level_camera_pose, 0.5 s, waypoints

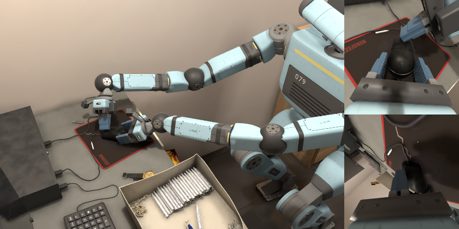R -248 962 988, 3 69 -72, 31 68 66, 0. L -174 979 972, -87 48 16, 18 0 98, 64. Camera 1009, 1 67 74, 100 -2 0
R438741497503569428531568566000 L457745493413548516518500598064

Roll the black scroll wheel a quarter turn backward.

R441740496503569428531568567000 L457745493413548516518500598054
